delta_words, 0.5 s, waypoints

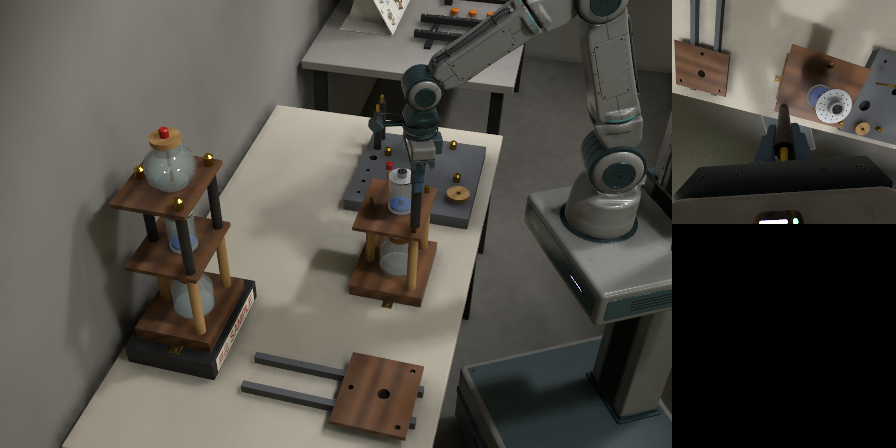R 148 1027 1358, 0 100 0, -8 0 100, 20. Base. Camera 1325, -1 64 77, 100 2 0

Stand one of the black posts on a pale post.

R down 13 tipaway 0 close 10 B500500500
